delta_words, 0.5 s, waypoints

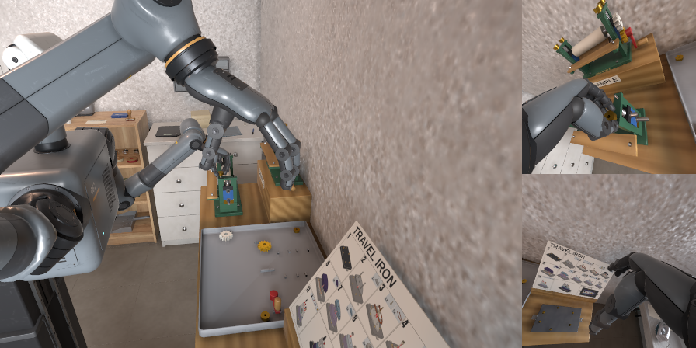R -18 186 405, 0 100 0, 98 0 -21, 96, tips 17 -13 122, 29 106 123, 6 107 125, -18 107 121. L -160 570 1182, 0 100 0, -78 0 -62, 17, tips 18 -31 123, 25 -64 124, 6 -65 124, -14 -43 56. Base. Camera 775, 0 44 90, 100 -1 0

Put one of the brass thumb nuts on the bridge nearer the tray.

R right 0t500500500r500500500 L down 6 close 15t500489497i500504499m500506498r500500500 B500500500
